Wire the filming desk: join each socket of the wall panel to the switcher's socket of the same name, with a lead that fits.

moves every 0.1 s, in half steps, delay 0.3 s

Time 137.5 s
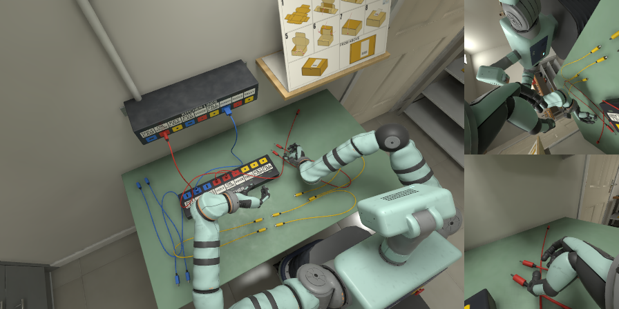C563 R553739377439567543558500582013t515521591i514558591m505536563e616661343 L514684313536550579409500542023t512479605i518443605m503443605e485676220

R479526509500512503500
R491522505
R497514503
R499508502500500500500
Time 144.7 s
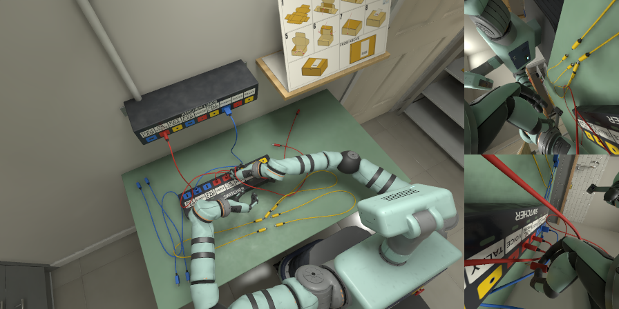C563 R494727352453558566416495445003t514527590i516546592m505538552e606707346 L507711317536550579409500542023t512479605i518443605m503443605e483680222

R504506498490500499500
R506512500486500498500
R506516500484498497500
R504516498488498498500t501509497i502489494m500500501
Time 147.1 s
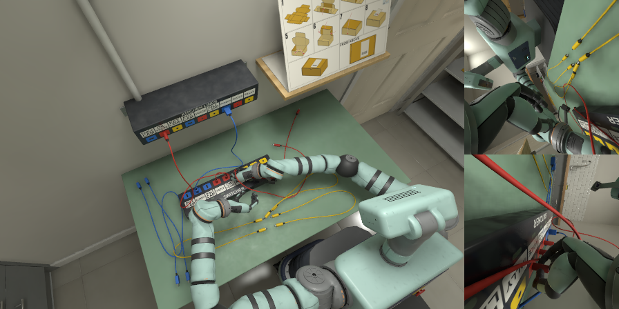C563 R495737351453567558417489446002t511528590i515546593m505538553e606713345 L508710316536550579409500542023t512479605i518443605m503443605e483680223

hold
R503500503
hold
hold
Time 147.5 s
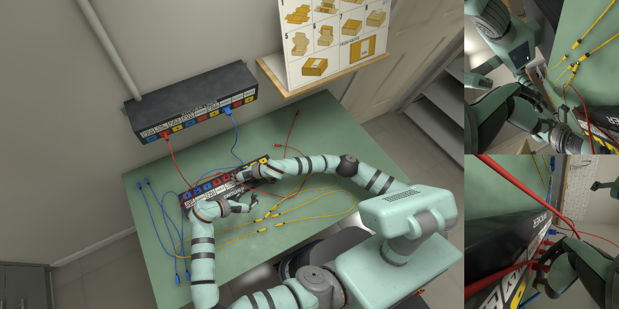C563 R495737351454567558417489446002t511528590i515546593m505538553e607713345 L507711317536550579409500542023t512479605i518443605m503443605e483680223

hold
Lt500503500i499495501m500503498
Lt500513501i498485502m501514488
Lt500524500i496475500m501521472
Lt501528498i496474497m502517463
Lt501522497i497482496m501506472
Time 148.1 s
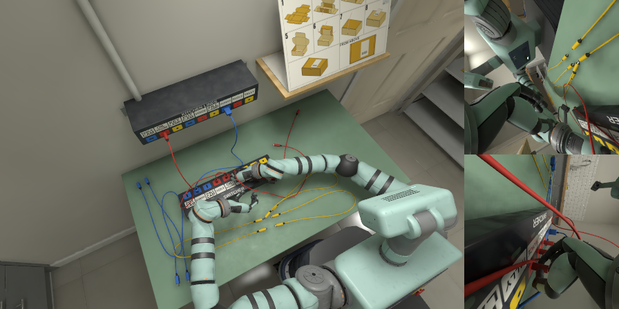C563 R495736351454567558417490446002t511528590i515546593m505538553e607712345 L507710317536550579409500542025t512480605i518441606m503444604e483680222

Lt500512498m501501486
Li499496499m500501495
Lm500500496
Lm500500497
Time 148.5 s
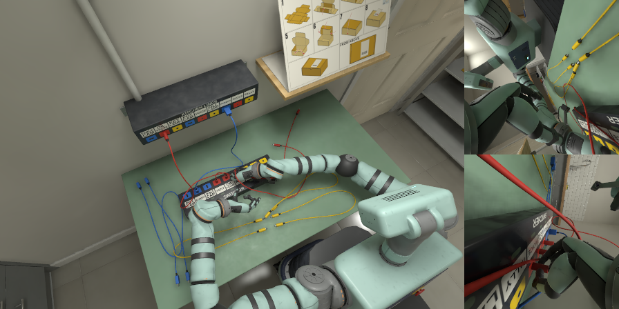C563 R495736351454567558417490446002t511528590i515546593m505538553e607712345 L507710317536550579409500542057t513508604i514413604m505463567e483680222

hold
R503496500
hold
hold
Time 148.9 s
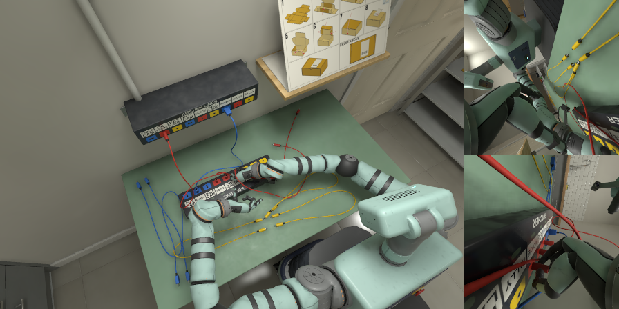C563 R495736351454567558417490446002t511528590i515546593m505538553e607712345 L507710317536550579409500542061t512510603i513411604m505463563e483680222

hold
L507496498498502506500t500495501i500506502
Rt505522487i505479481m500500501 L512498495493506515500t501491499i500511497
Rt504509495i502494493m500500503 L521498491488514527500t500488495i500516491
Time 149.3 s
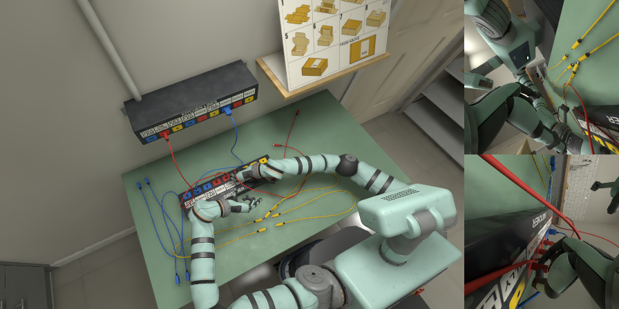C563 R495736351454567558417490446002t512527590i515546593m505538553e607712345 L507710317536550579409500542061t512510603i513411604m505464563e483680222

R504498498t502497500i499508498m500497507 L530498489485520537500t500487489i500513488
R508498491t502493502i498512499m500499508 L540500484480524546500t500488488i500510489
R513496482t502492502i498512500 L548500480478526552500t501489490i501510494
R520490470t501495500m500501504 L557498475475528555500t501489495i501510498
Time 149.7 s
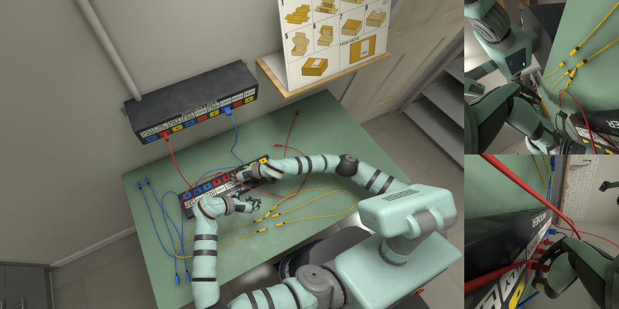C563 R495736352454567558417490446002t513527590i516547591m505537555e607712345 L511711315533563570415487551039t513497600i513428597m505464563e482681226

R530484458t500499499i500502500 L564500473474530559500t501491498i501505499
R541476454 L568502471474530559500t500495500i500505500
R550468459500498500500 L573504470474530559500t500498500i501504500
R565456479502492501500i500499500e546482539 L575508466473532561500i500504500
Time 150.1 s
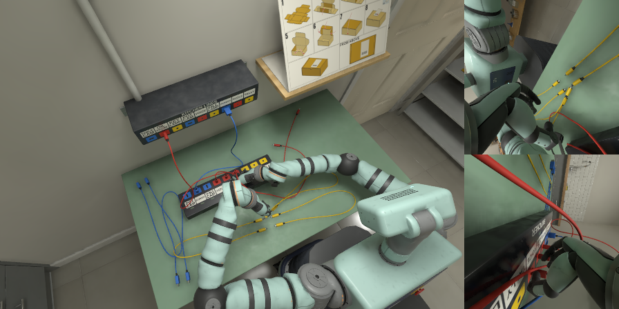C563 R499735346454567558417490446015t514520591i514559591m505537562e609713347 L523713309515585551439468572021t514484591i514438592m505464563e479683240

R578446503503490503500e564476548 L575512466473532561500t500499500e549466635
R590440526503488503500e581474550 L574518468473532561500t500497500e569462636
R597438543504486501500e595472548 L568522468472532558500t500499499i500502499
R602438546504484501500e602472544 L564528470472530558500t500494498i501507498m500500498e609464623
